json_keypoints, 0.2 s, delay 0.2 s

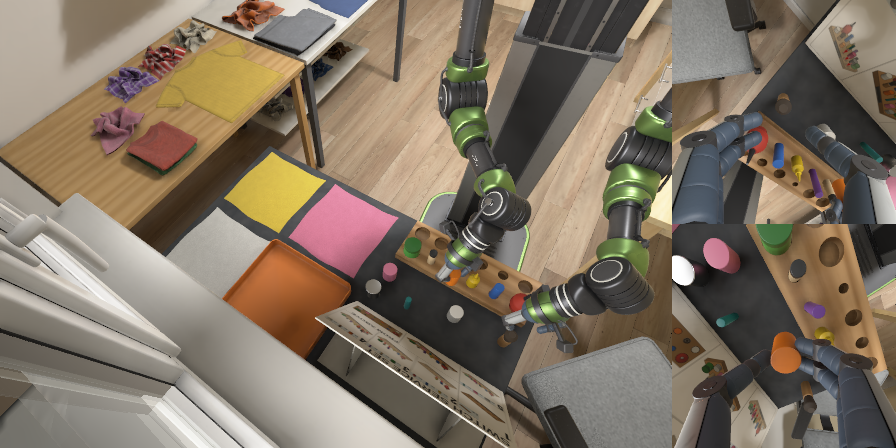R 502 -40 149, 1 1 -100, -86 51 0, 24, tips 0 -20 145, 12 20 147, -12 20 146. L 560 140 163, 0 -1 -100, 50 -87 1, 47, tips 0 33 146, 12 -32 146, -12 -32 147. Base. Camera 933 -79 1000, -43 -29 -85, -46 88 -7
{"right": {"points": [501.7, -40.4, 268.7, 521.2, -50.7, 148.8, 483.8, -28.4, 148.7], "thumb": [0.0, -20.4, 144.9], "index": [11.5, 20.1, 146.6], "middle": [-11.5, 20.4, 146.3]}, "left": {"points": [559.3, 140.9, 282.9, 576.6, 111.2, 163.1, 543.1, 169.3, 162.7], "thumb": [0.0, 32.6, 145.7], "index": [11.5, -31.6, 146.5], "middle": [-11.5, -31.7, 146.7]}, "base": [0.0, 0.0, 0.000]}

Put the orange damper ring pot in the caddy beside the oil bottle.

{"right": {"points": [440.4, -10.3, 269.5, 453.2, -16.2, 149.5, 429.9, 0.4, 149.6], "thumb": [0.0, -10.3, 141.9], "index": [11.5, 11.3, 143.8], "middle": [-11.5, 11.6, 143.5]}, "left": {"points": [559.3, 140.8, 282.9, 576.5, 111.2, 163.1, 543.1, 169.2, 162.7], "thumb": [0.0, 32.8, 145.7], "index": [11.5, -31.3, 146.4], "middle": [-11.5, -31.3, 146.7]}}
